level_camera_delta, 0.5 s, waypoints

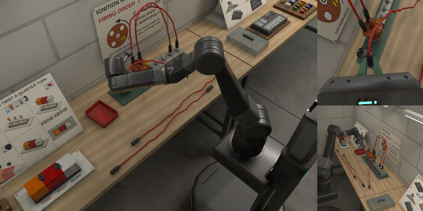R -178 959 970, 5 83 56, 92 18 -34, 16. Base. Camera 1118, -2 77 64, 100 3 0

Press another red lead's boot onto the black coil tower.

R486475526535484482484 B500500500
